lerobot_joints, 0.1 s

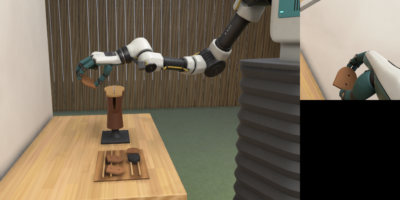R joints -3 42 103 2 -33 17, 525 -471 282, 52 -39 -76, 85 16 50, 55, tips 15 12 124, 23 82 126, 6 81 125, -10 43 56, -22 41 51. Torso joints 448. Base. Camera 809 596 420, -44 -88 -20, -89 45 0
{"j1.pos": -2.6, "j2.pos": 41.5, "j3.pos": 103.1, "j4.pos": 1.6, "j5.pos": -33.2, "j6.pos": 16.6, "grip.pos": 57, "thumb_x.pos": 14.9, "thumb_y.pos": 11.6, "thumb_z.pos": 124.2, "index_x.pos": 23.4, "index_y.pos": 81.6, "index_z.pos": 125.6, "middle_x.pos": 5.9, "middle_y.pos": 81.1, "middle_z.pos": 125.1, "ring_x.pos": -10.0, "ring_y.pos": 43.2, "ring_z.pos": 55.7, "little_x.pos": -21.7, "little_y.pos": 41.5, "little_z.pos": 51.3, "t1.pos": 448.0, "forward.pos": 0.0, "left.pos": 0.0, "turn_left.pos": 0.0}

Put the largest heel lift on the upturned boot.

{"j1.pos": -1.2, "j2.pos": 47.6, "j3.pos": 104.5, "j4.pos": 20.2, "j5.pos": -37.9, "j6.pos": -2.3, "grip.pos": 42, "thumb_x.pos": 15.9, "thumb_y.pos": 26.6, "thumb_z.pos": 122.4, "index_x.pos": 22.6, "index_y.pos": 74.5, "index_z.pos": 125.2, "middle_x.pos": 6.0, "middle_y.pos": 73.0, "middle_z.pos": 123.6, "ring_x.pos": -10.1, "ring_y.pos": 43.5, "ring_z.pos": 55.4, "little_x.pos": -21.0, "little_y.pos": 40.6, "little_z.pos": 52.0, "t1.pos": 448.0, "forward.pos": 0.1, "left.pos": 0.1, "turn_left.pos": 0.0}
